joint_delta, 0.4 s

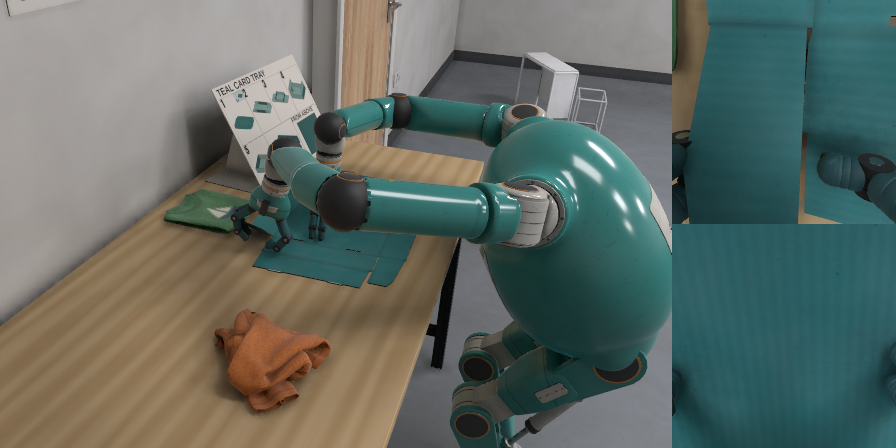R joints 115 38 -66 90 88 -97 -12, 518 2 816, 0 0 -100, 3 100 0, 126, tips 0 -75 145, 12 74 146, -12 74 146. L joints 123 65 -87 95 -94 73 -122, 627 174 825, 30 -1 -95, -95 2 -30, 39, tips 0 27 129, 12 -30 131, -12 -27 131. Torso joints 323. Base. Camera 134 1285 1548, 24 -84 -48, -96 -29 3

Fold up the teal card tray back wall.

R495494492494495503498492t500507503i500497502m500499500 L499518499543470487535497t500500500i500508498m500500500 B500500500
